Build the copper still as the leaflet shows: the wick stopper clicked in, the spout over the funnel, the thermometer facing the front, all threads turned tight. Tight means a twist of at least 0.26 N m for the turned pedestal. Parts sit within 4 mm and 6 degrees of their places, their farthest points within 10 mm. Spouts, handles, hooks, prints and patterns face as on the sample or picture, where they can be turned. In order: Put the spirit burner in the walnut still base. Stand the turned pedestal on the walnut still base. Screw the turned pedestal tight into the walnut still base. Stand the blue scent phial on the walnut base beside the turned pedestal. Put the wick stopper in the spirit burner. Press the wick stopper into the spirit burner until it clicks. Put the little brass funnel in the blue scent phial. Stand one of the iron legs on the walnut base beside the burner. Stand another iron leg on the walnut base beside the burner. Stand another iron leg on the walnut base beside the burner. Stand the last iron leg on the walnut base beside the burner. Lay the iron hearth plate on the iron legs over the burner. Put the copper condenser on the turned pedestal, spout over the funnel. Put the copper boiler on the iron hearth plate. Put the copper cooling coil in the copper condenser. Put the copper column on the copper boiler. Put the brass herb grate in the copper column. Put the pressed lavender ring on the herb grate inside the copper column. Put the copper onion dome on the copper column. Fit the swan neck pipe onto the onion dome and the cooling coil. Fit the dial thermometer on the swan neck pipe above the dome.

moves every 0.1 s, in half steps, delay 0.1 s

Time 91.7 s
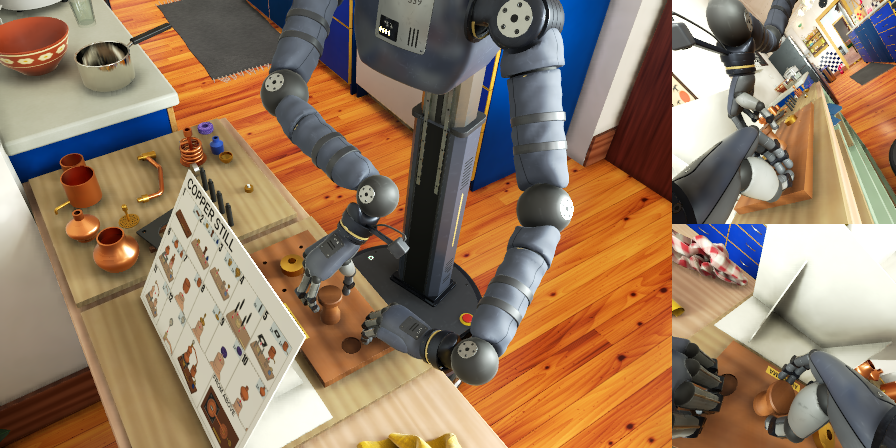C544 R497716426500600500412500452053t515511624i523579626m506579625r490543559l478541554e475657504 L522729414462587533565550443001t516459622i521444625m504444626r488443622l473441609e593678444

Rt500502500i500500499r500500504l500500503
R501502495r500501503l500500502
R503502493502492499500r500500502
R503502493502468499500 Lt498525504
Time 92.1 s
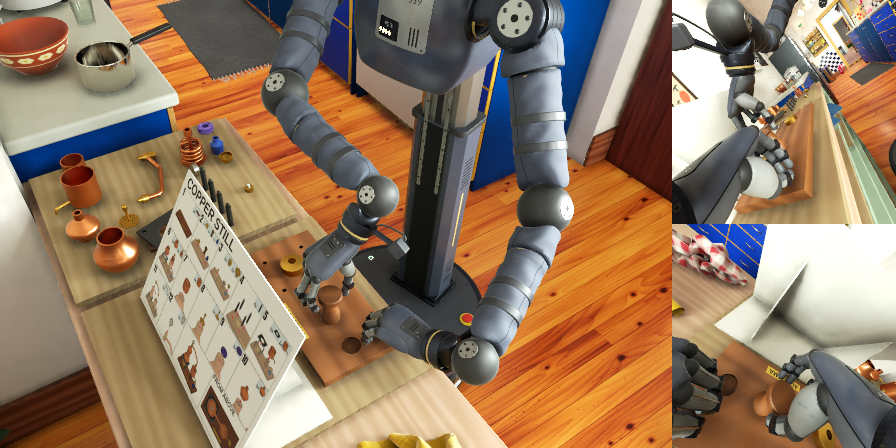C544 R498716425500600500412500452051t516514624i524580625m506580625r490541564l478540558e475657504 L522729414462587533565550443000t516459623i521444625m504444626r488443622l473441609e593678444

R500502496500442500500r500499501
R496502498499420498500r500500501e421488531 Lt498526504
R496502498501406497500l500500501 Lt497527504
R496502498501400497500
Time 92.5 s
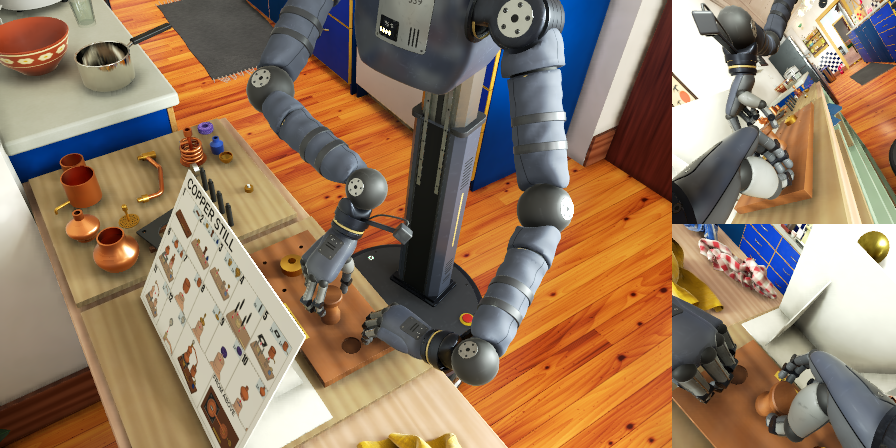C544 R498716425500600501437500422051t516514624i524580625m506580625r490540566l478539559e465656508 L522729414462587533565550443000t516459623i521444625m504444626r488443622l473441609e593678444

R498502497499400498500e434470526 Lt497527504
R499502498499406498500 Lt497527503
R498502497501414497500t499501500 Lt497528503
R497502495501426497500
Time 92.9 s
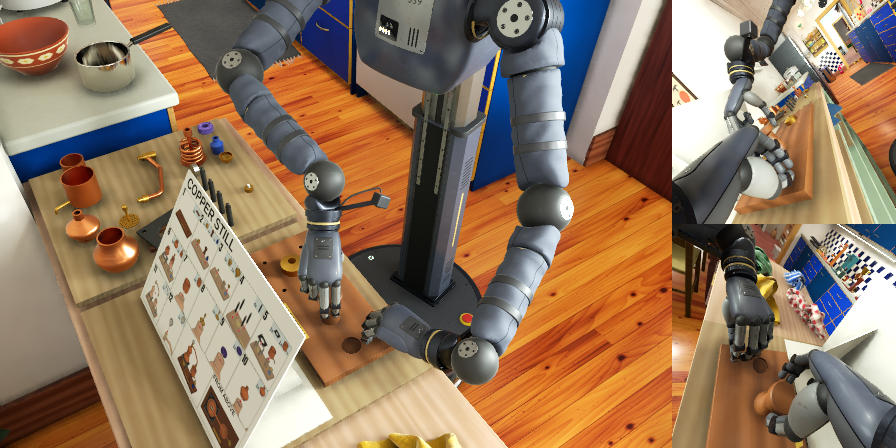C544 R498716425500600501505501400051t516514624i524580625m506580625r490540566l478539560e451650513 L522729414462587533565550442001t515459623i521444625m504444626r488443622l473441609e593678444

R497500495499436498500 Lt497528504
R497500495499442498500
R497502495499444498500
R500502496501440497500
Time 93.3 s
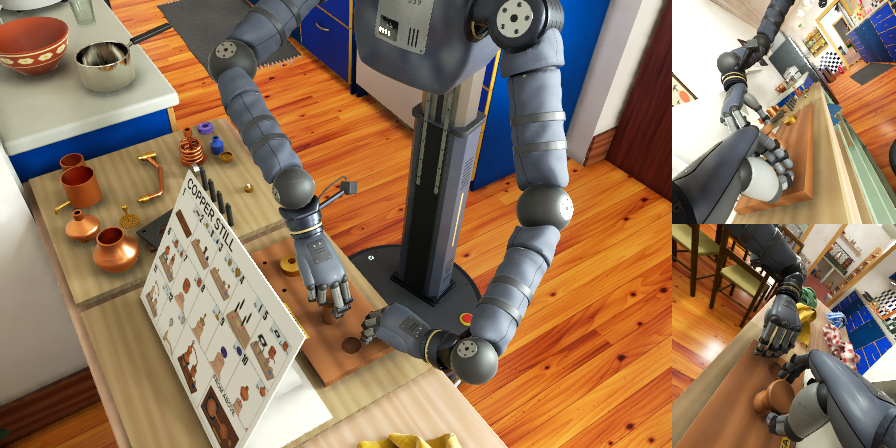C544 R498716425500600501553501415051t515514624i524580625m506580625r490540566l478539560e450646512 L522729414462587533565550442002t515460623i521444625m504444626r488443622l473441609e593678444

R500504496502436499500 Lt497527504
R500502496500430500500 Lt497526504
R500502496500432500500
R501502497499456498500 Lt498525505
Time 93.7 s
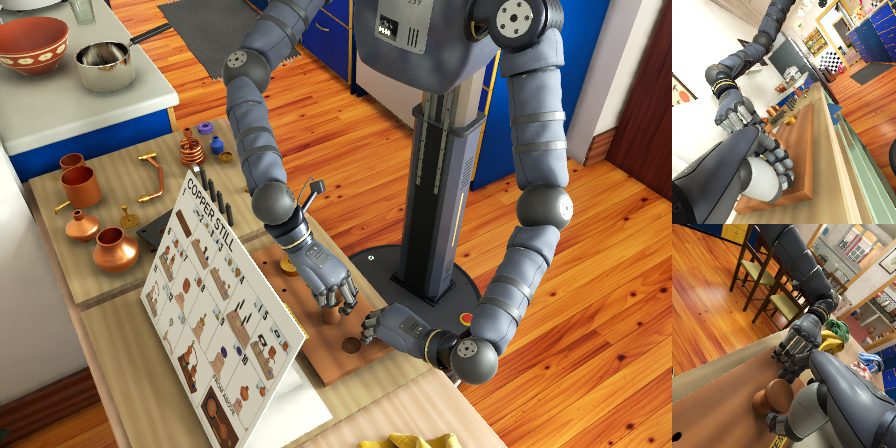C544 R498716425500600501586500449050t515514624i524580625m506580625r490540566l478539560e458649508 L522729414462587533565550442002t515460622i521444625m504444626r488443622l473441609e593678444

hold
Lt498525505
hold
Rt500500501i500495500m500495500
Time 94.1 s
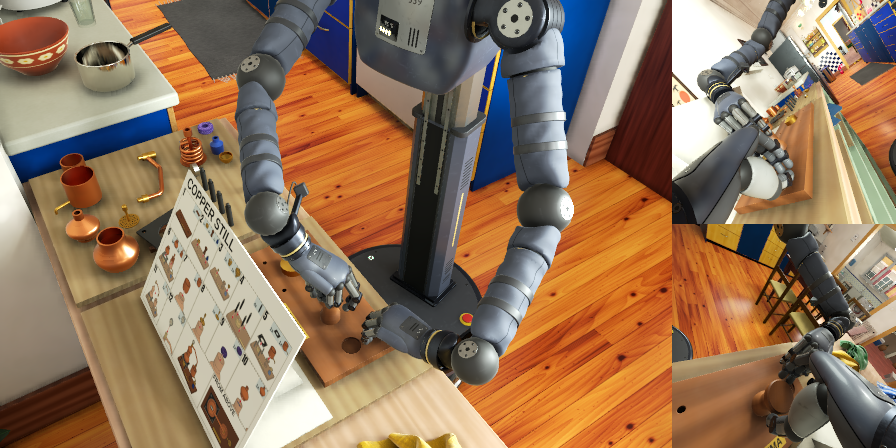C544 R498716425501600501594499466051t515514624i524580625m506580625r490540566l478539560e464649505 L522729414462587533565550443000t515459623i521444625m504444626r488443622l473441609e593678444

hold
Ri500495500m500495500 L500524504t498526504
R498504497500504500500i500496501m500495500
R498502497500508500500t500500499i500496500m500495500 Lt497527504
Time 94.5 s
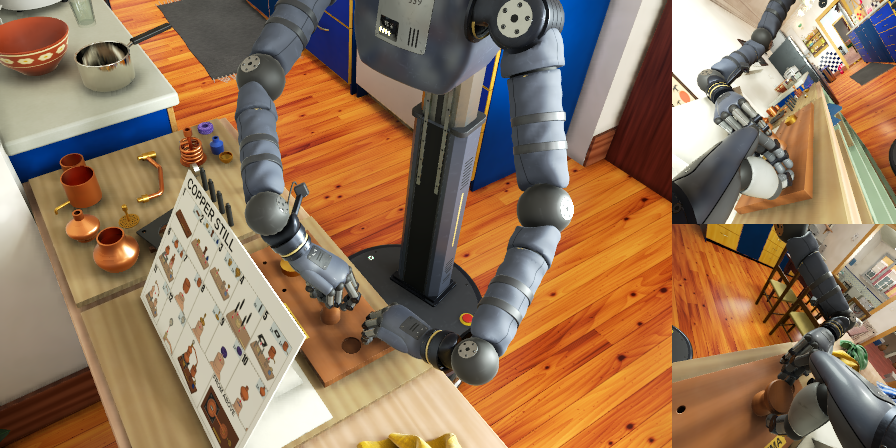C544 R498716425501600501594500466047t515513625i524575625m506575625r490540566l478539560e464649505 L522729414462587533565550443000t515459623i521444625m504444626r488443622l473441609e593678444

R496502498501516502500i500495500m500495500
R498502497501528502500i500499500m500495500e468496517 Lt497528504
R496504498500540500500t500503500m500499500
R495504496500548500500t501518498i499493498m500493497r500500498l501500498 Lt497529503
